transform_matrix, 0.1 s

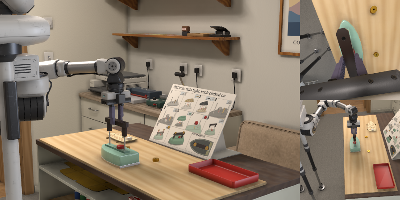R 627 62 177, 0 -1 -100, 100 0 0, 25. Base. Camera -355 -1483 580, 59 79 -17, 80 -60 0
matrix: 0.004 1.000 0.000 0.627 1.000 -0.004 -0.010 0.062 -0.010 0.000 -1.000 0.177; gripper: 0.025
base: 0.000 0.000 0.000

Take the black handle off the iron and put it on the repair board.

matrix: 0.004 1.000 -0.001 0.645 1.000 -0.004 -0.009 0.062 -0.009 -0.001 -1.000 0.206; gripper: 0.017
